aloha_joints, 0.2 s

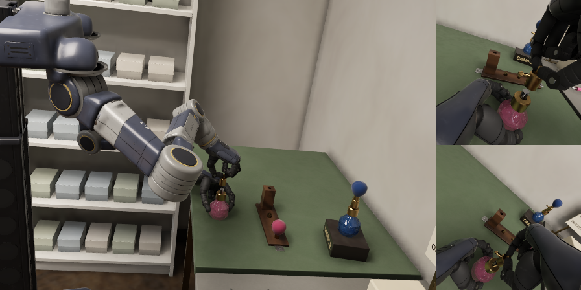R joints 44 69 -94 112 31 -84 77, 488 -135 130, 5 0 -100, 99 -13 5, 0, tips 17 37 105, 19 54 107, 7 45 63, -10 42 56, -22 42 51. L joints 7 12 -46 82 22 -29 52, 487 -128 31, 4 -82 -57, -100 -5 0, 53, tips 16 -11 124, 24 -80 126, 7 -79 125, -10 -43 56, -22 -42 51. Torso joints 589. Base. Camera 92 -1174 697, 31 87 -38, 95 -28 11
[0.131, 0.216, -0.796, 1.435, 0.390, -0.501, 0.908, 0.56, 0.016, -0.011, 0.124, 0.024, -0.080, 0.126, 0.007, -0.079, 0.125, -0.010, -0.043, 0.056, -0.022, -0.042, 0.051, 0.764, 1.213, -1.648, 1.960, 0.534, -1.467, 1.346, 0.00, 0.017, 0.037, 0.105, 0.019, 0.054, 0.107, 0.007, 0.045, 0.063, -0.010, 0.042, 0.056, -0.022, 0.042, 0.051, 0.589, 0.000, 0.000, 0.000]

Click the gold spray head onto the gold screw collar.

[0.130, 0.216, -0.796, 1.432, 0.389, -0.501, 0.908, 0.41, 0.015, -0.027, 0.122, 0.023, -0.073, 0.125, 0.006, -0.072, 0.124, -0.010, -0.042, 0.056, -0.021, -0.041, 0.051, 0.785, 1.185, -1.679, 1.968, 0.478, -1.442, 1.371, 0.00, 0.018, 0.043, 0.102, 0.020, 0.048, 0.104, 0.007, 0.044, 0.064, -0.010, 0.042, 0.056, -0.022, 0.042, 0.051, 0.589, 0.000, 0.000, 0.000]
